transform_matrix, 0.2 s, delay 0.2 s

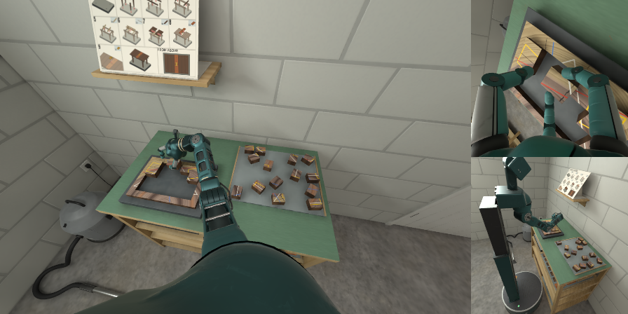R 538 437 121, -1 54 -84, 0 -84 -54, 52, tips 0 -39 152, 28 16 153, -28 16 153. Base. Camera 107 16 731, 64 13 -76, 20 -98 0
matrix: 1.000 0.004 -0.007 0.538 0.007 -0.842 0.540 0.437 -0.004 -0.540 -0.842 0.121; gripper: 0.052; thumb: 0.000 -0.039 0.152; index: 0.028 0.016 0.153; middle: -0.028 0.016 0.153
base: 0.000 0.000 0.000

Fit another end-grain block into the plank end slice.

matrix: 1.000 0.008 -0.001 0.537 0.007 -0.836 0.549 0.436 0.003 -0.549 -0.836 0.102; gripper: 0.038; index: 0.017 0.010 0.149; middle: -0.018 0.010 0.150
